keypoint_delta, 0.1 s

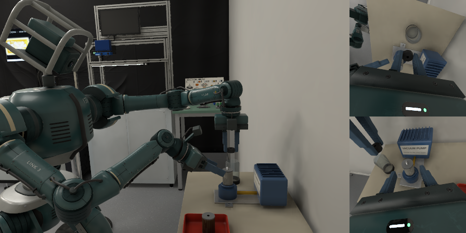R 123 348 845, 83 53 18, 22 0 -98, 61. L 186 310 931, 0 100 0, 99 0 -11, 27. Base. Camera 457, -1 20 98, 100 4 0

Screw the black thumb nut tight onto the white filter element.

R460476494490503533505503465 L485504458474499505527499495
